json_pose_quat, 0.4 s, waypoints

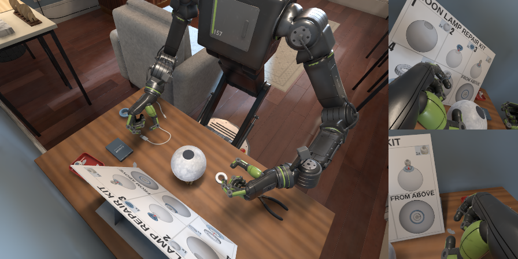R 499 -57 124, 40 54 -74, 88 -46 14, 17, tips 17 24 106, 17 67 108, 6 43 74, -10 40 67, -21 39 60. L 474 242 170, 10 -97 -21, -100 -10 -1, 25, tips 16 -19 106, 16 -74 108, 6 -44 74, -10 -40 66, -22 -39 60. Base. Camera 737 298 699, -50 -33 -80, -60 80 5
{"right": {"position": [0.499, -0.057, 0.124], "rotation": [0.125, -0.785, -0.504, -0.338], "gripper": 0.017, "thumb": [0.017, 0.024, 0.106], "index": [0.017, 0.067, 0.108], "middle": [0.006, 0.043, 0.074], "ring": [-0.010, 0.040, 0.067], "little": [-0.021, 0.039, 0.060]}, "left": {"position": [0.474, 0.242, 0.170], "rotation": [0.420, 0.574, -0.525, 0.467], "gripper": 0.025, "thumb": [0.016, -0.019, 0.106], "index": [0.016, -0.074, 0.108], "middle": [0.006, -0.044, 0.074], "ring": [-0.010, -0.040, 0.066], "little": [-0.022, -0.039, 0.060]}, "base": [0.000, 0.000, 0.000]}

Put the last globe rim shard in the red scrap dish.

{"right": {"position": [0.550, -0.063, 0.059], "rotation": [0.067, -0.875, -0.451, -0.160], "gripper": 0.012, "thumb": [0.017, 0.027, 0.106], "index": [0.018, 0.065, 0.107], "ring": [-0.010, 0.040, 0.066]}, "left": {"index": [0.016, -0.075, 0.108], "ring": [-0.010, -0.040, 0.065], "little": [-0.021, -0.039, 0.060]}}
